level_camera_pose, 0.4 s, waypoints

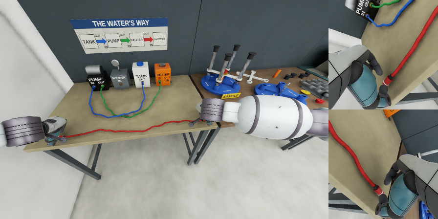R 254 510 422, 48 88 7, -15 0 99, 16, tips 24 33 133, 25 84 135, 9 54 93. L -559 510 300, -48 87 -7, 14 -1 -99, 16, tips 24 -32 133, 25 -84 135, 8 -54 93. Base. Camera 534, 0 72 70, 100 0 0
R563628355548588507485500599016t500500500i500500500m500500500 L360628325452587493514499401016t500500500i500500500m500500500 B500500500

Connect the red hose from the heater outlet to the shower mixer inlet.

R563634355548588507486500599009t500504500i501495500 L361633325452588493514500401011t500496500i500505500 B500500499
